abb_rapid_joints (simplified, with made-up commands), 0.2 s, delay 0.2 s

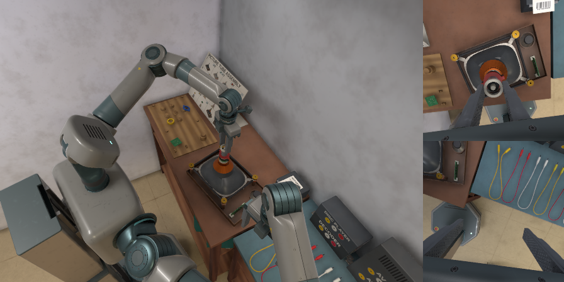R joints 123 76 -80 129 -55 116 -118, 348 -400 379, 0 0 -100, 0 -100 0, 128. L joints 115 15 -103 98 114 -81 67, 558 -2 275, 0 0 -100, -20 -98 0, 38. Torso joints 634. Base. Camera 54 -508 1144, 42 50 -76, 78 -63 2
T_ROB_R: MoveAbsJ [122.6,75.8,-79.9,129.0,-55.1,115.5,-117.9], v10, fine, tool0;
T_ROB_R: g_MoveTo 128.0;
T_ROB_L: MoveAbsJ [115.4,15.1,-103.3,97.7,113.6,-81.2,66.5], v10, fine, tool0;
T_ROB_L: g_MoveTo 38.3;
Set_torso [634.2];
Set_base [0.0,0.0,0.0];

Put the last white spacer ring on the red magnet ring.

T_ROB_L: MoveAbsJ [114.9,15.2,-103.5,98.0,113.0,-80.7,66.7], v10, fine, tool0;
T_ROB_L: g_MoveTo 32.4;
Set_base [0.1,-0.2,0.0];
